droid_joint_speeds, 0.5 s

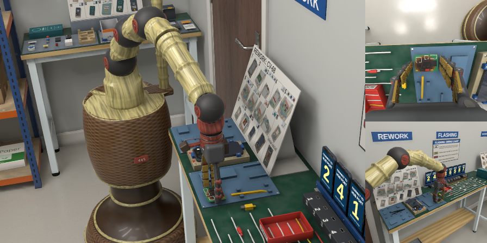R joints -6 44 12 59 0 64 -76, 786 83 831, 0 0 -100, -99 13 0, 80. Torso joints 68. Base. Camera 2009 -394 1782, -84 27 -48, 34 94 -7

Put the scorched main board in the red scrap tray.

[0.00, 0.00, 0.00, 0.00, 0.00, 0.00, 0.00, 0.48, 0.000, 0.000, 0.000, 0.000]
